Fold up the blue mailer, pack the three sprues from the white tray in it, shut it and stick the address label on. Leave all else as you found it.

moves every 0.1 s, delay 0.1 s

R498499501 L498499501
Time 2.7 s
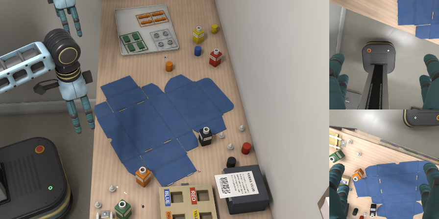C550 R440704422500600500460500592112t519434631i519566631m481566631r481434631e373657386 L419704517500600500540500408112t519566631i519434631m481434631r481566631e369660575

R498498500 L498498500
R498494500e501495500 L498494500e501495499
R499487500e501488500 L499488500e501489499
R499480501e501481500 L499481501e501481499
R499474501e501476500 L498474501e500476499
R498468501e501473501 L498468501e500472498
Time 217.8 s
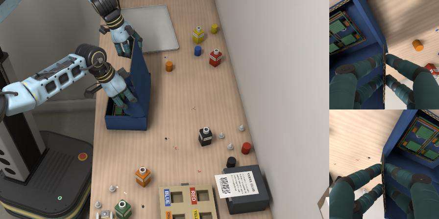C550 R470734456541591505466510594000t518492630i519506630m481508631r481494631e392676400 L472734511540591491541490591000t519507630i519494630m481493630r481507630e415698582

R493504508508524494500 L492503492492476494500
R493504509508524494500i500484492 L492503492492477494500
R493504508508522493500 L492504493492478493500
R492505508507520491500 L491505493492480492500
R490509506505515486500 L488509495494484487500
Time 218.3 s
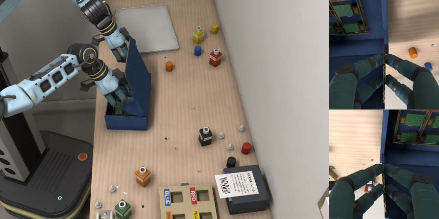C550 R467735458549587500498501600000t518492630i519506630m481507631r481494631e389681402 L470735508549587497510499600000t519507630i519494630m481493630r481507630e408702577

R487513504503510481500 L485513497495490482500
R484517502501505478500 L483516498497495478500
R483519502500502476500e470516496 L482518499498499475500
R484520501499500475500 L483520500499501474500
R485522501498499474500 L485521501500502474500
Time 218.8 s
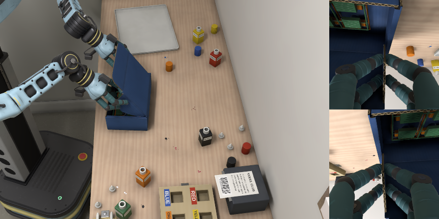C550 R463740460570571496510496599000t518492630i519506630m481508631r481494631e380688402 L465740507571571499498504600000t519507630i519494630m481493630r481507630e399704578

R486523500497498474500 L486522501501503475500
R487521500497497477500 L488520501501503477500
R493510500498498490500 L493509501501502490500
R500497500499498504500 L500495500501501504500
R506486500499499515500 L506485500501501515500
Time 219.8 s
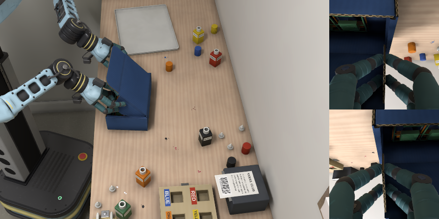C550 R462742459576565497505499600000t518492630i519506631m481507631r481494631e375690401 L464742508576565497503501600000t519507630i519494630m481493630r481507630e396704581

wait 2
Rt500509496i500488494m500485493r500516492 Lt500491496i500513494m500513493r500487494
Rt500503499i500496498m500495498r500505498 Lt500497499i500504498m500505498r500496498
Rt500499500i500501500m500501500r500499500 Lt500501500i500499500m500499500r500501500
Rt500497500i500503500m500503500r500497500 Lt500503500i500497500m500497500r500503500
Rt500495500i500505500m500505500r500495500 Lt500505500i500495500m500495500r500504500
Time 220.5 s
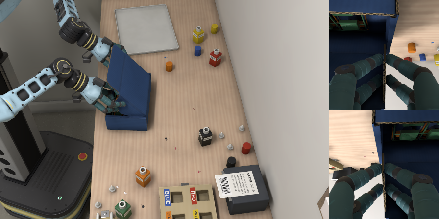C550 R461742459575566497505499600000t518491630i519507631m481509631r481492632e376690401 L464741508575566497503501600000t519509631i519492631m481492631r481509631e396704581

Rt500486500i500515500m500514499r500484499 Lt500514500i500486500m500486500r500514500
Rt500484500i500513500m500512500 Lt500515500
Rr500490499 Lt500513499m500491500r500509500
Rt500498500 Lt500503500r500504500
Rt500503500m500501500 Lt500498500
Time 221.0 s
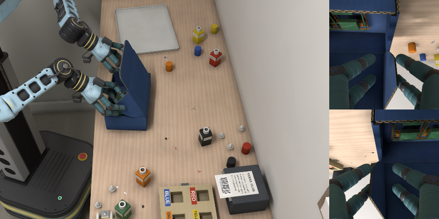C550 R462742459575566497505499600029t518475631i519520631m481521631r481477631e376690401 L464741508575566497503502600029t519524631i519480631m481479631r481522631e396704581

hold
L499500500
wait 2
Rr500502500
Rt500500501 Lr500499499
R500500501 L499500501
Rr500502500
hold
Rr500503500 Lr500498500
hold
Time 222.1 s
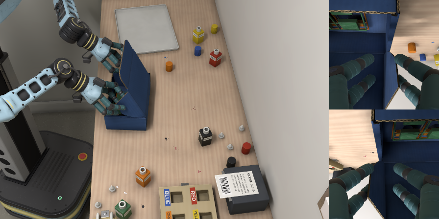C550 R462742459575566497505499600028t518478631i519522631m481522631r481477632e376690401 L464742508575566497503501600029t519523631i519478631m481478631r481523631e396704581

hold
R499499502r500503499 Lt500496500i500504500m500504500r500501500
R499499503
R499499504 Lt500496500m500504500
R500500505 Lt500496500i500504500m500504500
R500500505 Lt500496500i500504500m500504500
R499499505 Lt500496500m500504500r500500501
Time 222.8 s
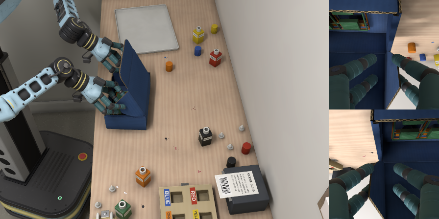C550 R462742460575566497505499600028t518478631i519522631m481522631r481478631e376690402 L464742508575566497503501600021t519518631i519481631m481482631r481524631e396704581

R499499505 Lt500496500i500504500m500504500r500500501
R499499505 Lt500496501i500504501m500504501r500499500
R499500505 Lt500496500m500504500r500499499
R499500505 Lt500495500i500504500m500505500
R500499505 Lt500495500i500505500m500505500
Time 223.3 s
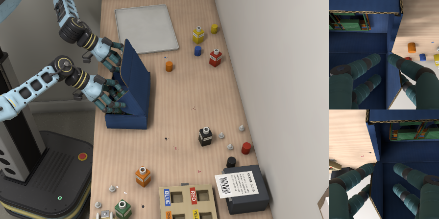C550 R462742462575566497505499600028t518478631i519522631m481522631r481478631e377691403 L464742508575566497503501600008t519512631i519487631m481488631r481526632e396704581

R500499505r500503499 Lt500495500i500506500m500505500r500499500
Lt500495500i500505500m500505500r500499500
Lt500499500i500501500m500501500
Lt500496498i500506497m500506497r500492498
Lt500498498i500504497m500503498r500493498
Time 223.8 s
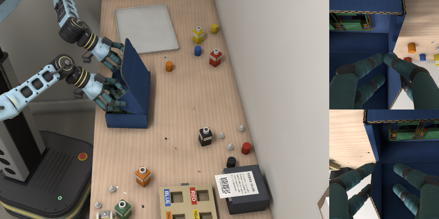C550 R462742464575566497505499600028t518478631i519522631m481522631r481478631e377691404 L464742508575566497503501600000t519506631i519492632m481495631r481528632e396704581

Lt500493496i500512494m500510494r500486496
Lt500498499i500504498m500500499r500496499
Lm500500501r500497500
Rr500504499 Lm500497502
hold
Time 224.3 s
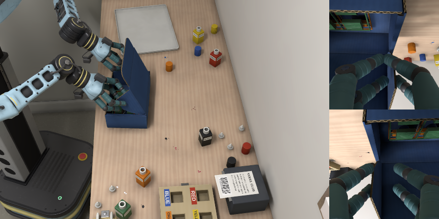C550 R462742464575566497505499600028t518478631i519522631m481522631r481478631e377691404 L464742508575566497503502600000t519506630i519493630m481499628r481522630e396704581

hold
Lr500497501
Lr500495500
hold
hold
hold
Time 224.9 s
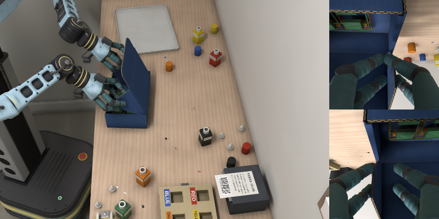C550 R462742464575566497505499600028t518478631i519522631m481522631r481478631e377691404 L464742508575566497503502600000t519506631i519493630m481498629r481522631e396704581

Rr500503500
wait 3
Lm500505497
hold
hold
Lm500503497
Lm500503497
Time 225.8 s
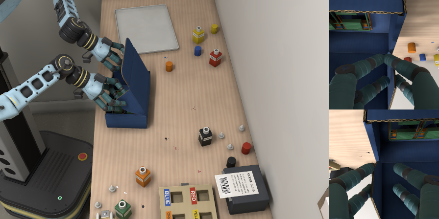C550 R462742464575566497505499600028t518478631i519522631m481522631r481478631e377691404 L464742508575566497503502600000t519506631i519493630m481503626r481521631e396704581

Rr500502499
Lm500503497
hold
Lm500503497
Lm500504497
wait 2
Rm500495500
Rm500491497 Lm500502498
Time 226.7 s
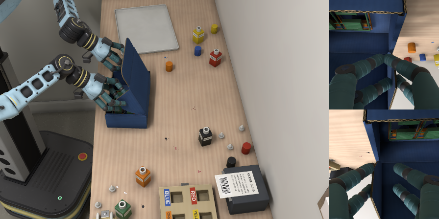C550 R462742464575566497505499600028t518478631i519522631m481522631r481478631e377691404 L464742508575566497503501600000t519506631i519493630m481506623r481522631e396704581

hold
Rm500491497
Rm500492497
Rm500492496
Rm500492496
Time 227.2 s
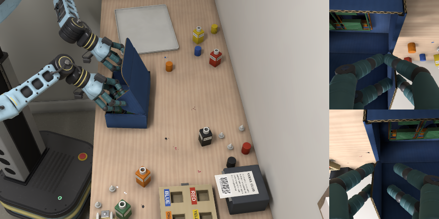C550 R462742464575566497505499600028t518478631i519522631m481511628r481478631e377691404 L464742508575566497503501600000t519506631i519493630m481506622r481522631e396704581

Rm500492496
Rm500492496
Rm500492495
Rm500493495
Rm500493495
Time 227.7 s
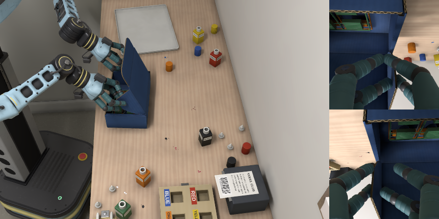C550 R462742464575566497505499600028t518478631i519522631m481500622r481478631e377691404 L464742508575566497503501600000t519506631i519493630m481506622r481522631e396704581

Rm500493495
Rm500493495
Rm500493494
Rm500494494
Rm500494494
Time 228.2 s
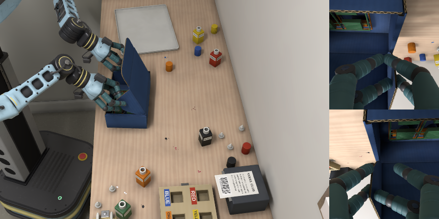C550 R462742464575566497505499600028t518478631i519522631m481492616r481477631e377691404 L464742508575566497503501600000t519506631i519493630m481506622r481522631e396704581

Rm500494494
Rm500494494
Rm500494494
Rm500494494
hold
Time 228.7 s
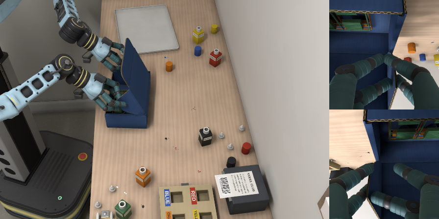C550 R462742464575566497505499600028t518478631i519522631m481488612r481475631e377691404 L464742508575566497503502600000t519506631i519493630m481506622r481522631e396704581

hold
hold
hold
R499500503 L499500498500500499500
R499500505 L498500496
R499500506500499499500 L496502496500499499500
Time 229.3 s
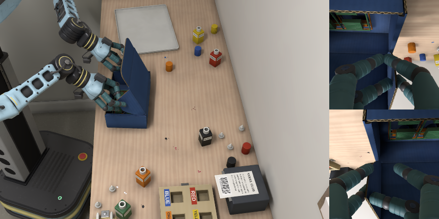C550 R462742464575566497505499600028t518478631i519522631m481487611r481473632e377691404 L464742508576565497503501600000t519506631i519493630m481506622r481522632e396704581

R499501506 L495504497
R497503505 L493506499
R495504504500499500500 L492508499500500501500
R493506502 L492509500
R492507501500500501500 L492510500
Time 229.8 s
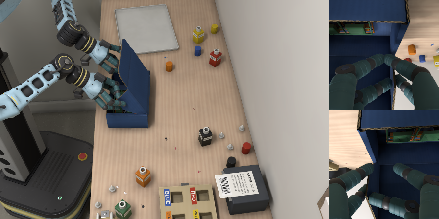C550 R461743466576565497504499600028t518478631i519522631m481486611r481472632e377692406 L462744507576565498502501600000t519506631i519493630m481506622r481522632e395704580

R492508501 L492510500
R492509501 L492510501
R493509501
R493509500
Rm500501501 L498502500
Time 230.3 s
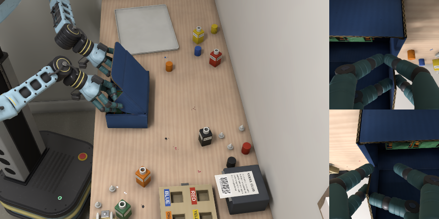C550 R459746466576565497505499600028t518478631i519522631m481486610r481472632e376693406 L459747507575566498502501600000t519506631i519493630m481506622r481522632e393704580

Rm500502501
Rm500502502
hold
hold
Rm500499499r500505499
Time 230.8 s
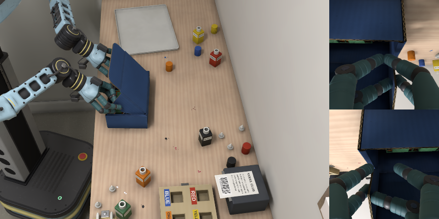C550 R458748466575566497505499600028t518478631i519522631m481489612r481473632e375694406 L459748507575566498502501600000t519506631i519493630m481506622r481523632e393704580

Rm500499499r500502500
Rt500499500i500501500m500501500r500499500
Rt500497500i500502500m500502501r500497500
hold
Ri500501500
Rt500500499m500514509
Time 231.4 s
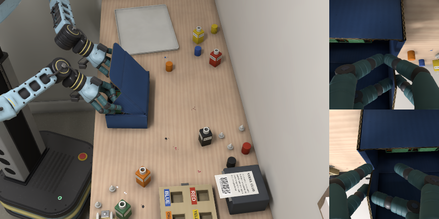C550 R458748466575566497505499600031t518475631i519523631m481490613r481470632e375694406 L459748507575566498502501600000t519506631i519493630m481506622r481523632e393704580

Rt500501500m500516510r500501500
hold
hold
hold
R497498496
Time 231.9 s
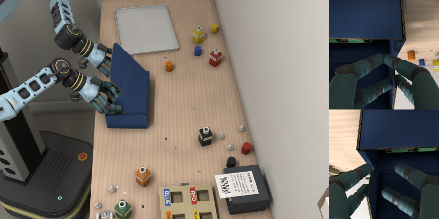C550 R458748466575566497505499600031t518476631i519523631m481505622r481470632e375694406 L459748507575566498502501600000t519506631i519493630m481506622r481523632e393704580

R495496493r500501499
R490492492m500503502r500502499e496493488
R485487493i500501500m500510505r500505499
R478481495m500513507
R472476496m500513506
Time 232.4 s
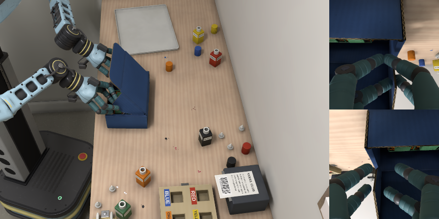C550 R456746464575566497505499600031t518476631i519523631m481508624r481472631e374692403 L459748507575566498502501600000t519506631i519493630m481506622r481522632e393704580

R466471496m500510504r500502500
R463468496m500507502
R467470497498498500500
R475474499496495501500
R486479502491491501500
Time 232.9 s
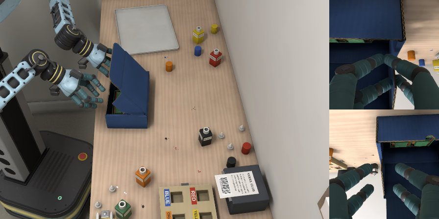C550 R444736462575566497504499600032t518476631i519524631m481522631r481475631e367689396 L459748507575566498502501600000t519506631i519493630m481506622r481522632e393704580

R496483506488487502500
R501486508485484503500
R504486509483482503500
R505487509483481503500
R505486509483481503500
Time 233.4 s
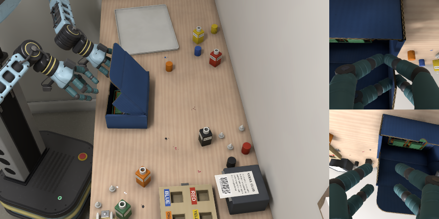C550 R440728464573568500486515598032t518476631i519524631m481523631r481476631e370685394 L459748507575566498502501600000t519506631i519493630m481506622r481522632e393704580

R504487509483481503500
R504486509483481503500
R505487509483481503500
R505486509483481503500
R505487509483481503500
